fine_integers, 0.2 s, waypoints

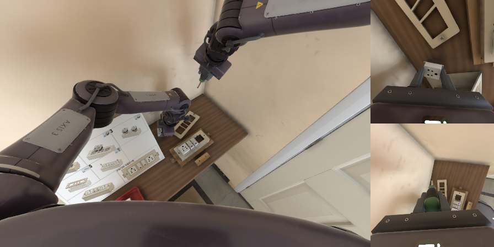R 621 -36 368, 43 14 -89, -47 -80 -36, 29. L 543 153 59, 14 38 -91, -95 -21 -24, 41. Base. Head 4 57. Camera 129 5 774, 55 4 -84, 7 -100 0
62063,-3617,36828,-26951,8179,-5566,2874,54341,15328,5922,-21691,16647,1692,4098,0,0,0,696,9874

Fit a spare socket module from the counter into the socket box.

62036,-3622,36875,-26945,8178,-5577,0,54304,15100,8827,-22135,16154,1489,3152,-2,-2,-2,690,9873
